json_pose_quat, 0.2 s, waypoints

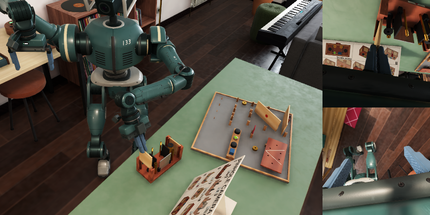R 393 -276 395, 0 0 -100, 0 -100 0, 110. L 606 121 161, 38 32 -87, -64 77 0, 3. Base. Camera 1298 68 976, -75 12 -65, 10 99 7
{"right": {"position": [0.393, -0.276, 0.395], "rotation": [0.000, -1.000, 0.000, 0.000], "gripper": 0.110}, "left": {"position": [0.606, 0.121, 0.161], "rotation": [0.240, -0.328, 0.910, 0.088], "gripper": 0.003}, "base": [0.000, 0.000, 0.000]}

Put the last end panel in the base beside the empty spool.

{"left": {"rotation": [0.240, -0.328, 0.910, 0.087], "gripper": 0.000}}
